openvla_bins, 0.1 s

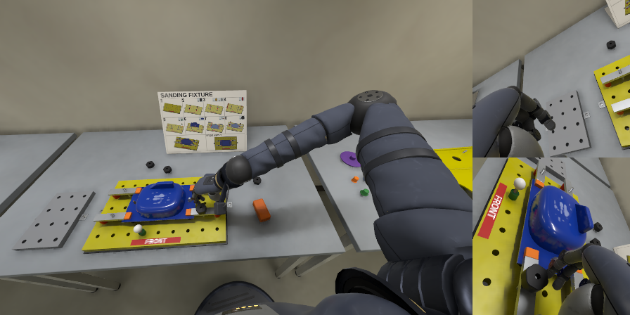R -95 155 558, 0 69 72, -96 -20 19, 43, tips 15 19 124, 25 81 126, 6 73 125, -10 41 66, -21 39 60. L -529 126 290, 0 70 72, 32 68 -66, 20, tips 15 -23 124, 15 -71 125, 6 -43 74, -10 -40 66, -21 -39 60. Base. Head -14 46. Camera 599, 0 -69 -72

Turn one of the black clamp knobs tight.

132 130 127 128 128 128 103 128 128 128 127 127 128 128 128 128 128 128 128 128 128 128 128 128 128 128 128 128 52 128 128 128 128 128 128 128 128 128 128 128 128 128 128 128 128 128 128 128 128
